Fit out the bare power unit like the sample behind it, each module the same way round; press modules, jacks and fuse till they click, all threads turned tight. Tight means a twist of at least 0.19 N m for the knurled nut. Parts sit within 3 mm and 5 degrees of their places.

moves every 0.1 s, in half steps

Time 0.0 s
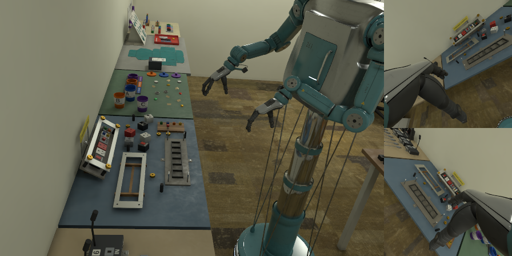C529 R546674651500600500405500468096t515488623i521606624m504606625e627614701 L589676572500600500595500532096t515512623i521394624m504394625e666636530

hold
R498486499t500506501i500494501m500494500 L500496485t500494501i500506501m500506500
R493466496t500511501i500489501m500488500 L502488464t500489501i500511501m500512500
R486440494t500511501i500488501m500488500 L506480432t500489501i500512501m500512500
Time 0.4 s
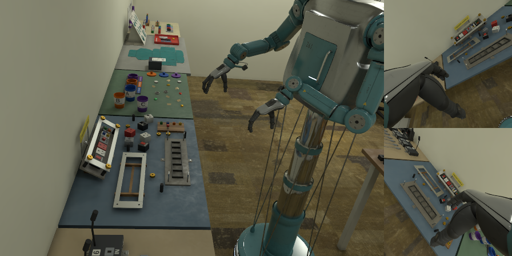C529 R545669651500600500405500468087t515496624i521597626m504598625e626613702 L590674567500600500595500532086t515504624i521403626m504402625e667636527

R479418491t500506500i500495500m500490500 L507472405t500494500i500505500m500505500
R478412489500502500500t500505500i500496500m500495500 L508468386t500495500i500504500m500505500e523482413
R481420491t500508501i500495500m500498500 L507464378t500492501i500504500m500503500e525474404
R486438494t501525499i500484500m500493499 L509464375t501474499i500516500m500510499e527466403
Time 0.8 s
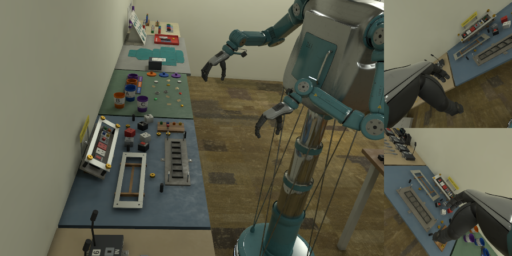C529 R540652649499600500405500469071t515504625i521590626m504591625e619609704 L591667543500600500595500532072t515496625i521410626m504408625e672632510

R489456497t500504500i500498500m500498500 L509464375t500495500i500503500m500502500e530458405
R493474498t500495499i500504499m500501500 L509462375t500506499i500497500
Ri500508500 L509462375
R500498500m500502500 L509464375
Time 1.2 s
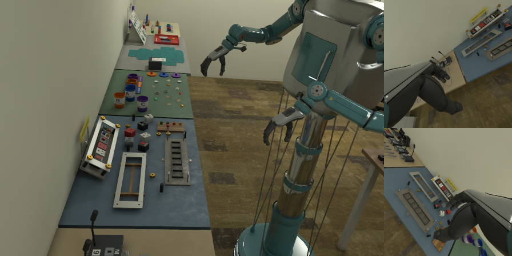C529 R539647648500600500405500469071t515505624i521591625m504591625e616607705 L593659517500600500595500532070t515496624i521410626m504410625e679622491

Rt500497500i500501500 L509464375m500499500
L509464377
L508464379
L507468392500502500500e525414441
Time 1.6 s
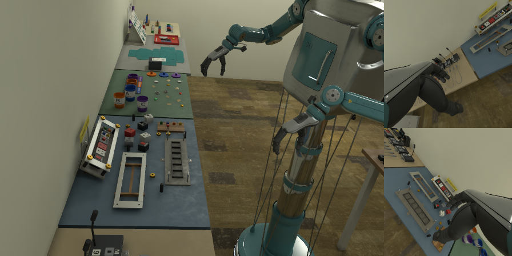C529 R539647648500600500405500469073t515503624i521591625m504591625e616607705 L594652491500600500595500531073t515497624i521409626m504409625e686606475

L506472409e518422453
L504480431
L503486451
L503492472
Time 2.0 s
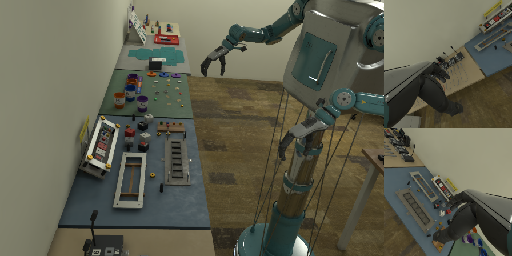C529 R539647648500600500405500469073t515503624i521591625m504591625e616607705 L595647478500600500595500531073t515497624i521409626m504409625e689593468

hold
L501500498
hold
hold
B501500499
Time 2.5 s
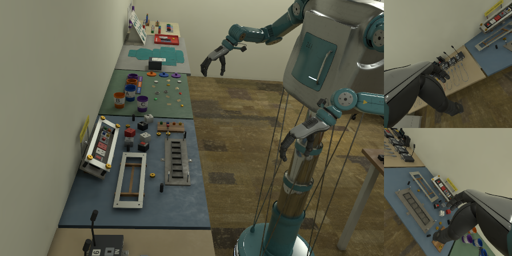C529 R539647649500600500405500469073t515503624i521591625m504591625e616607705 L595647477500600500595500531073t515497624i521409626m504409625e689592467

B509500494
B521500486
B535500476
B547500468
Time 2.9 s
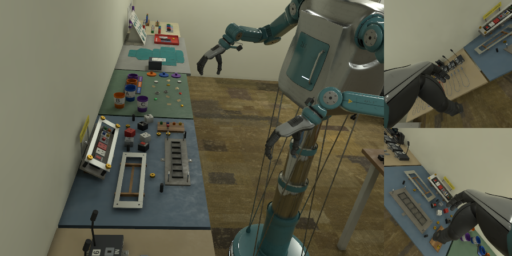C529 R533647652499600500403499474073t515503624i521591625m504591625e613607704 L580647478500600500597500526073t515497624i521409626m504409625e676592463

B556499463
B560499460
B560499460
B556499462
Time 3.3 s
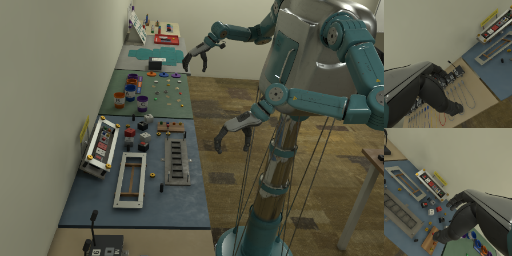C529 R515647659500600500401500486073t515503624i521591625m504591625e602607701 L540647480500600500599500514073t515497624i521409626m504409625e636592455

B549499466
B539499473
B527499482
B513500491
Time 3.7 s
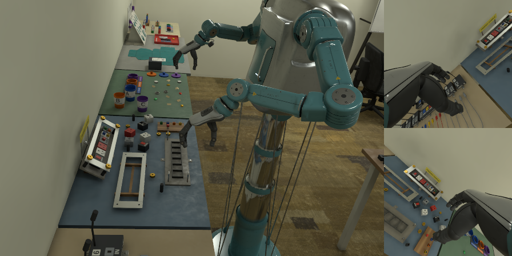C529 R504648665500600500400500493073t515503624i521591625m504591625e594607701 L516648485501600500600499506073t515497624i521409626m504409625e607592452

hold
hold
hold
hold
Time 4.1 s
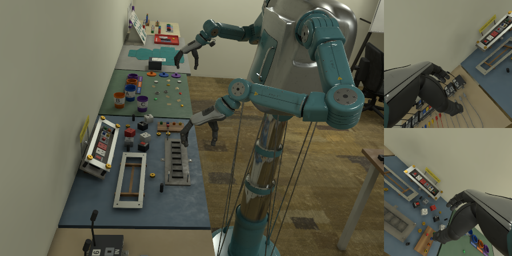C529 R506647665500600500400500493073t515503624i521591625m504591625e594607701 L518647485500600500600500506073t515497624i521409626m504409625e606592452

hold
hold
hold
hold
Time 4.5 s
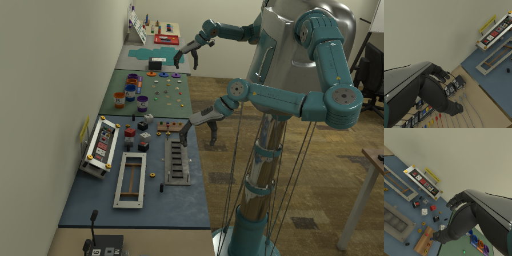C529 R506647665500600500400500493073t515503624i521591625m504591625e594607701 L518647485500600500600500506073t515497624i521409626m504409625e606592452

R500502500 L500502500
R498510501e500508500 L498510501e500510500
R500518500e500518500 L500518500e501520502
R500526500e500528500 L500526500e501528502
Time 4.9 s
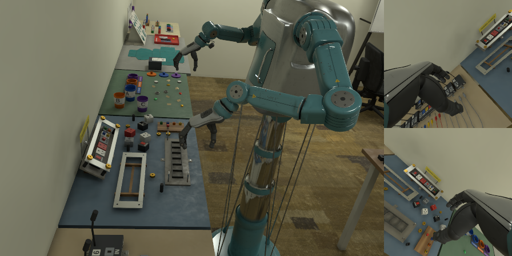C529 R505650665500600500400500493073t515503624i521591625m504591625e594609701 L517650485500600500600500506073t515497624i521409626m504409625e606594452

R500530500e500534500 L500530500e500534500
R500540500e500540500 L500540500e500542500
R500546500e500544500 L500546500e501548502
R500554500e501548497 L500552500e502552503
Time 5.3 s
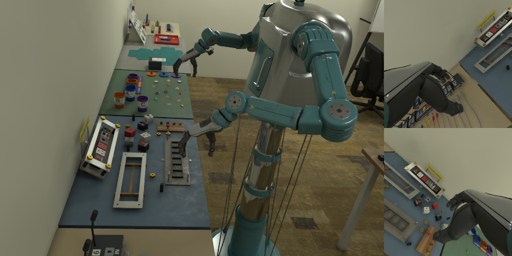C529 R505659665500600500400500493073t515503624i521591625m504591625e594617700 L517659485500600500600500506073t515497624i521409626m504409625e606602452

R500554500e501548497 L500554500e500552504
R500546500e500544500 L500548500e501546502
R500544500e500544500 L500546500e500544500
R500544500e500544500 L500544500e500544500
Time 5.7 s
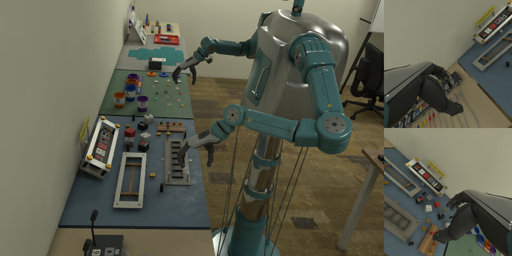C529 R505669665500600500400500493073t515503624i521591625m504591625e594627700 L517669485500600500600500506073t515497624i521409626m504409625e607612453

R500546500e500544500 L500544500e500544500
R500540500e498542501 L500540500e500542500
R500542500e500542500 L500542500e500542500
R500542500e500542500 L500542500e500542500
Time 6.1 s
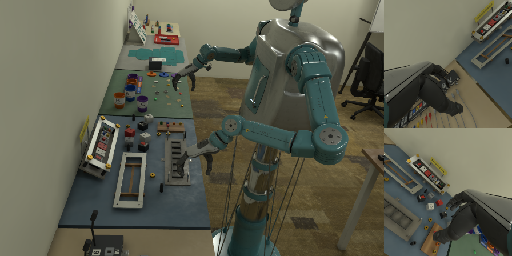C529 R505678665500600500400500493073t515503624i521591625m504591625e594636700 L517678485500600500600500506073t515497624i521409626m504409625e607622453

R500544500e500542500 L500544500e500544500
R500542500e498542501 L500544500e499542498
R500544500e500544500 L500544500e499544498
R500544500e500544500 L500542500e499542498
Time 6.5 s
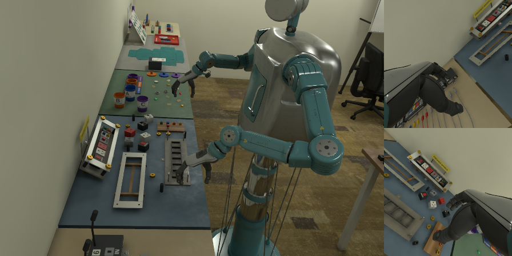C529 R505688665500600500400500493073t515503624i521591625m504591625e594645700 L517688485500600500600500506073t515497624i521409626m504409625e606631453

R500546500e500544500 L500544500e498544501
R500544500e498542501 L500544500e497542499
R500544500e498544501 L500546500e497544499
R500544500e500546500 L500546500e499544498
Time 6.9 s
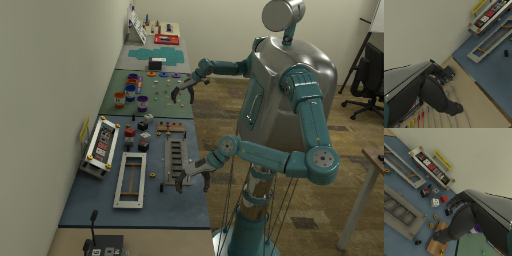C529 R505697665500600500400500493073t515503624i521591625m504591625e594654700 L517697485500600500600500506073t515497624i521409626m504409625e606640452

R500546500e500546500 L500546500e499544498
R500546500e498544501 L500544500e499544498
R500548500e500544500 L500546500e497546499
R500546500e500544500 L500546500e497544499
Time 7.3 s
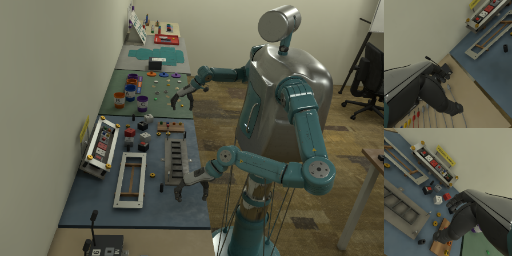C529 R505707665500600500400500493073t515503624i521591625m504591625e594664701 L517707485500600500600500506073t515497624i521409626m504409625e606649452

R500544500e499544498 L500546500e497542499
R500542500e498542501 L500542500e499540498
R500544500e498542501 L500544500e499542498
R500546500e500544500 L500546500e497544499
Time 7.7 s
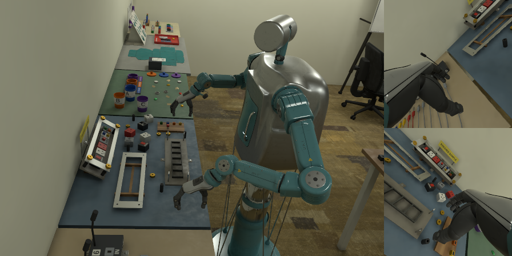C529 R505716665500600500400500493073t515503624i521591625m504591625e594673701 L517716485500600500600500506073t515497624i521409626m504409625e606658452

R500546500e499546498 L500546500e500544500
R500542500e499544498 L500542500e500542500
R500538500e498540501 L500538500e499540498
R500530500e498538504 L500530500e498536497
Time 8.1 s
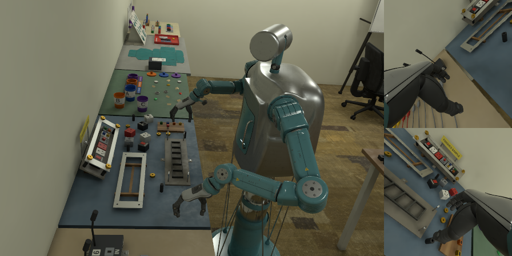C529 R505725665500600500400500493073t515503624i521591625m504591625e594682701 L517725485500600500600500506073t515497624i521409626m504409625e606667452

R500522500e498530501 L500524500e499528498
R500514500e500518500 L500514500e500520500
Le502512503
hold
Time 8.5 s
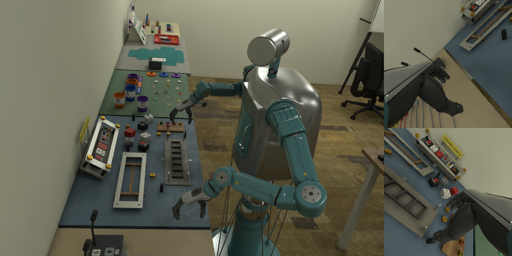C529 R505727665500600500400500493073t515503624i521591625m504591625e594686701 L517727485500600500600500506073t515497624i521409626m504409625e606671452

R500502500
hold
hold
hold
E507498
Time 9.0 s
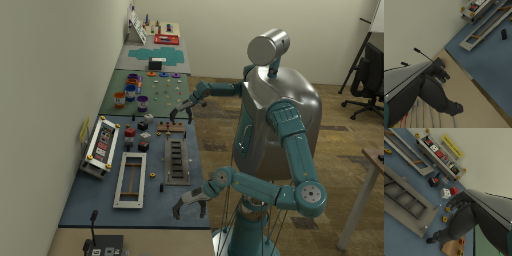C529 R505727665500600500400500493073t515503624i521591625m504591625e594686701 L517727485500600500600500506073t515497624i521409626m504409625e606671452

E530492
E562484
E591476
E606472
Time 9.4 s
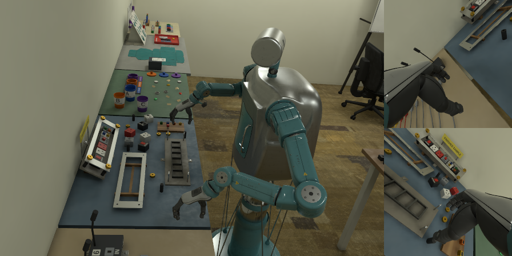C529 R505727665500600500400500493073t515503624i521591625m504591625e594686701 L517727485500600500600500506073t515497624i521409626m504409625e606671452

E601473
E577479
hold
hold
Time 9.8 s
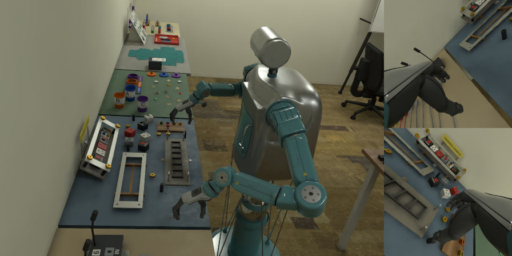C529 R505727665500600500400500493073t515503624i521591625m504591625e594686701 L517727485500600500600500506073t515497624i521409626m504409625e606671452

hold
hold
hold
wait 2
R479502508500506500500
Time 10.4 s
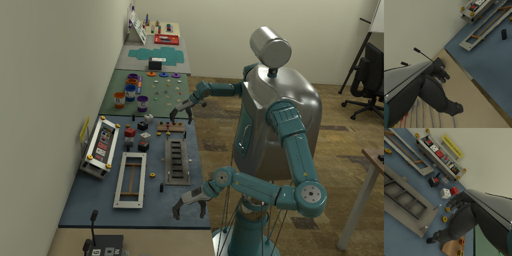C529 R505727665500600500400500493073t515503624i521591625m504591625e594686701 L517727485500600500600500506073t515497624i521409626m504409625e606671452

R456504518500516500500
R427508532500524500500
R408510540500530500500
R394510547500536500500
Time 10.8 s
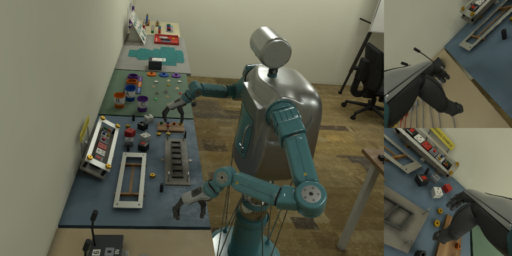C529 R492729671500600500400500509073t515503624i521591625m504591625e582690698 L517727485500600500600500506073t515497624i521409626m504409625e606671452

R388510549500538500500
R383510550500540500500
R386510549502540502500
R390516547502538502500
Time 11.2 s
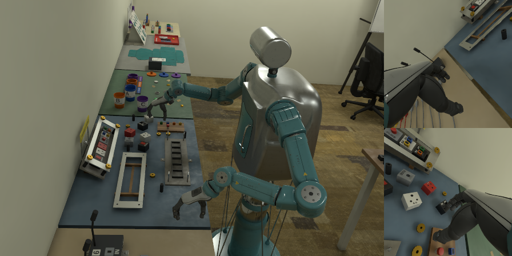C529 R468731681501600500407501536073t515503624i521591625m504591625e561694688 L517727485500600500600500506073t515497624i521409626m504409625e606671452

R396522545502536502500
R419534535502530502500
R444544523502524502500
R471546514500516502500
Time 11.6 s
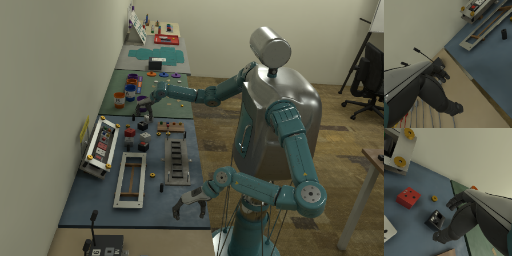C529 R451737689501600500417501556073t515503624i521591625m504591625e544691677 L517727485500600500600500506073t515497624i521409626m504409625e606671452

R490538505
R500524500502502500500
R502510500
hold
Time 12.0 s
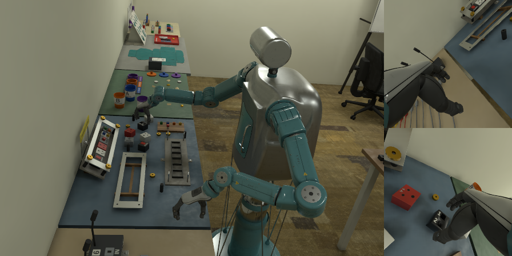C529 R450742690500600500419500559073t515503624i521591625m504591625e543691674 L517727485500600500600500506073t515497624i521409626m504409625e606671452

hold
R502516502t500506500i500494500m500494500
R504530502500502500500t500512500i500488500m500489500
R504536500t500512500i500488500m500488500
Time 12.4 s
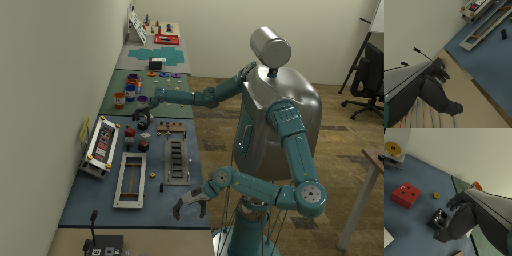C529 R450745690500600500419500559063t515508624i521585625m504586625e543692674 L517727485500600500600500506073t515497624i521409626m504409625e606671452

R502530500t500511500i500488500m500488500
R500518502t500510500i500489500m500489500
Rt500509500i500495500m500495500
Rt500498500i500499500m500501500
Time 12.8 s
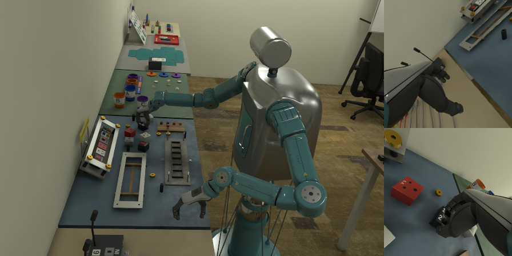C529 R450749690500600500419500559043t515517625i521574626m504575625e542692672 L517727485500600500600500506073t515497624i521409626m504409625e606671452

Rt501511498i500493499m500497499
R500502500t502523494i499485496m500492497
Rt503532491i499479495m500489497
Rt502530491i499480494
Rt502532491i500478494m500487497
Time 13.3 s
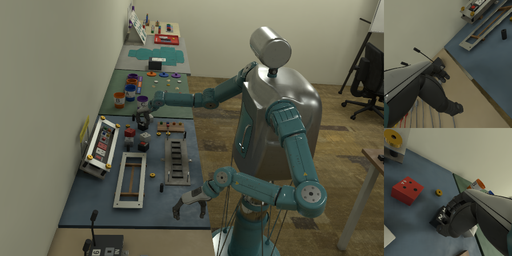C529 R450750690500600500419500559039t516519624i521573625m504574625e542692672 L517727485500600500600500506073t515497624i521409626m504409625e606671452

hold
hold
hold
R500482500500498500500
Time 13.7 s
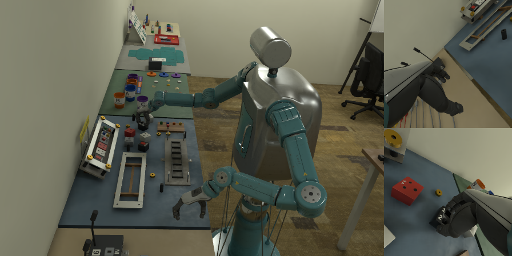C529 R450749690500600500419500559039t515519624i522572625m504573625e542692672 L517727485500600500600500506073t515497624i521409626m504409625e606671452

R502458498500494500500
R513426491500486502500
R528410476498476500500
R556420455500470500500
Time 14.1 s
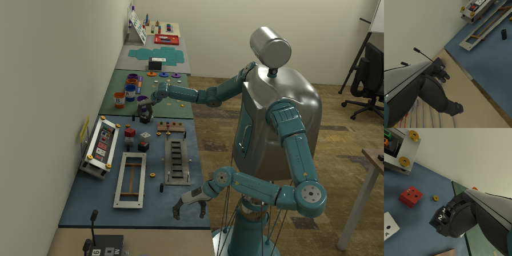C529 R454734687500600500413500549039t515519624i522572625m504573625e547692678 L517727485500600500600500506073t515497624i521409626m504409625e606671452

R580444432500466500500
R597472418500466498500e579514543
R602490412498466498500
R604500410498466498500
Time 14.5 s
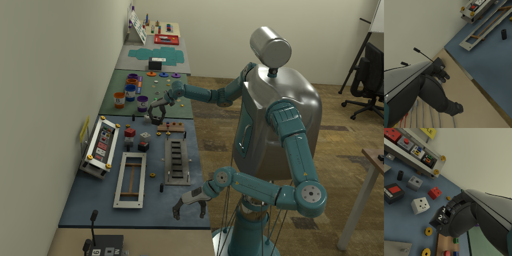C529 R474729670499600501404499526039t515519624i522572625m504573625e563695687 L517727485500600500600500506073t515497624i521409626m504409625e606671452

R604502412498466498500
R602506414500466498500
R597510418500466498500
R580522430498472498500
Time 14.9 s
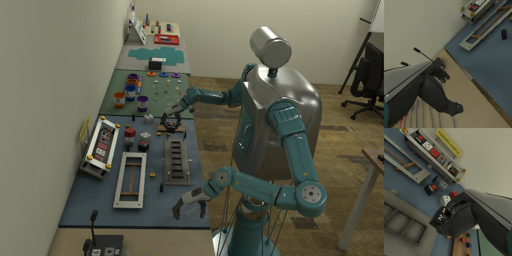C529 R494730652500600501400500503039t515519624i522572625m504573625e577697690 L517727485500600500600500506073t515497624i521409626m504409625e606671452

R561536447498478500500
R535542469498484500500
R513538489
R502524498
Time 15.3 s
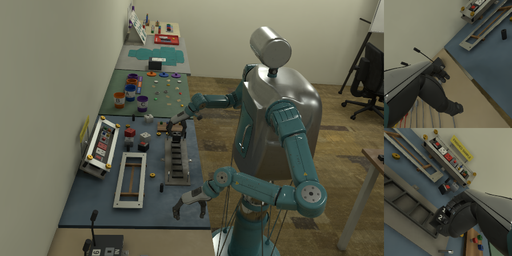C529 R500738647499600500400500494039t515519624i522572625m504573625e584698690 L517727485500600500600500506073t515497624i521409626m504409625e606671452

hold
hold
hold
R498512502502498498500
R498524504502496498500
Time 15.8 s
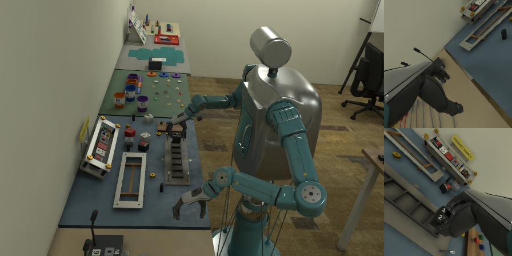C529 R500739647500600501400500493039t515519624i522572625m504573625e584698690 L517727485500600500600500506073t515497624i521409626m504409625e606671452

R500528502
R502524502
R500516500
R500512500
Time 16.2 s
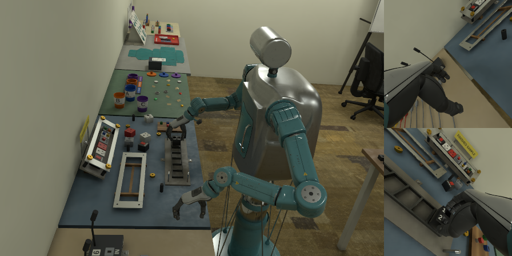C529 R500744647500600501400501492039t515519624i522572625m504573625e585699689 L517727485500600500600500506073t515497624i521409626m504409625e606671452

R500508500
R500506500
R500504500
hold
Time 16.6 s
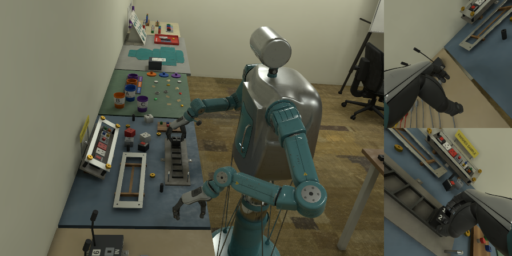C529 R500745647500600501400500492039t515519624i522572625m504573625e585699688 L517727485500600500600500506073t515497624i521409626m504409625e606671452

hold
Rt504538487i498475492m501486496
R502506500t505545481i498470489m501483494
R502510500t505547480i499469488
R504514500
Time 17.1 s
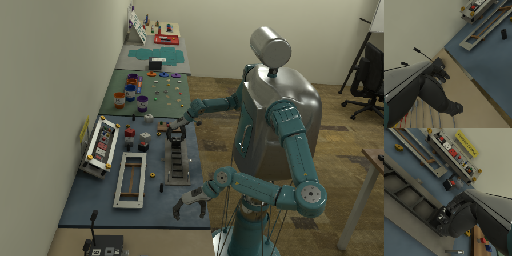C529 R500746647500600501400500492038t516520624i521572625m504573625e586699688 L517727485500600500600500506073t515497624i521409626m504409625e606671452

R504516500500500498500i499468488
R504520498
R506522499
R506524502500500496500
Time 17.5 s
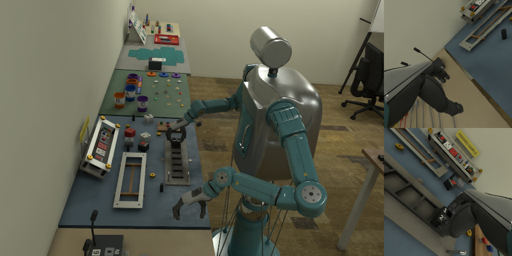C529 R500747647500600501400500492038t514520624i516572625m503573625e586700688 L518727485500600500600500506073t515497624i521409626m504409625e606671452

R506528504
R508530503
R510534503
R510538503501502494500
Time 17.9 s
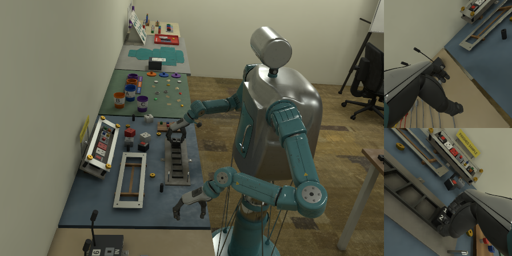C529 R500748647500600501400500491038t514520624i516572624m503573625e586700688 L518727485500600500600500506073t515497624i521409626m504409625e606671452

R512534505
hold
hold
R506514504500500496500t504536488i503475493m501487497
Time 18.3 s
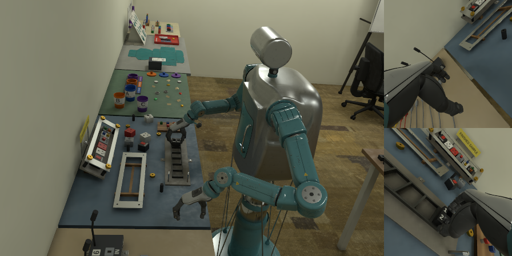C529 R500748647500600501400500492038t514520624i516572624m503573625e586700687 L518727485500600500600500506073t515497624i521409626m504409625e606671452

R500498504500500500500t501513498i502492499m500495499
R500494504t500499500i499500500m500500499
Rt499499500i499501500m500501500
Rt499499500i498501500m500501500
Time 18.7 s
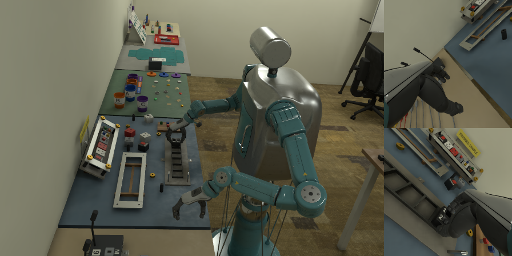C529 R500748647500600501400500491042t515517624i516575625m503575625e586700688 L517727485500600500600500506073t515497624i521409626m504409625e606671452

R498496502t499498500i499501500m500501500
R498492502t500494500i500505500m500505500
R500484500t500489499i502512500m501511500
R500476500t501486499i501516500m501515500
